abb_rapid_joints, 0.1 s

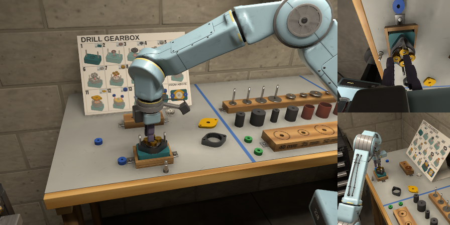R joints 17 42 16 79 -32 71 -49, 653 -77 95, 2 0 -100, 50 -86 1, 18. Torso joints 472. Base. Camera 505 486 506, 15 -85 -50, -98 -18 1
MoveAbsJ [16.9,41.8,16.1,78.9,-31.6,70.6,-48.6], vmax, fine, tool0;
g_MoveTo 18.1;
Set_torso [471.7];
Set_base [0.0,0.0,0.0];

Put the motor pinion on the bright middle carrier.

MoveAbsJ [19.9,38.6,21.6,86.2,-34.0,67.8,-59.3], vmax, fine, tool0;
